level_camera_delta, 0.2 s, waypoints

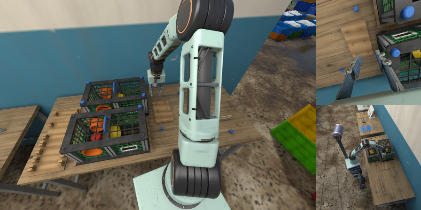R -14 588 601, -3 99 13, -98 -1 -18, 44. Base. Head -20 50. Camera 820, 0 77 64, 100 0 0

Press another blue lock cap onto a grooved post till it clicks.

R574561576512500502500 B500500500
